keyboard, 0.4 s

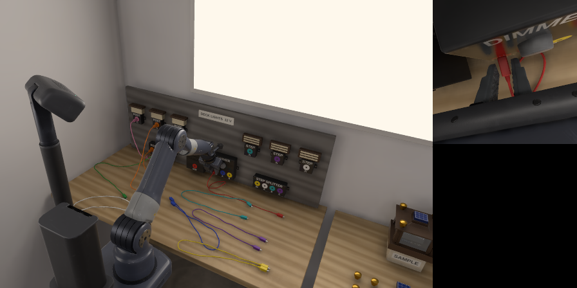R 30 966 1429, 22 88 42, 89 0 -46, 21. Base. Camera 1037, 2 49 87, 100 -4 0

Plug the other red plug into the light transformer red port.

> a3 r32 s36 e3 z9
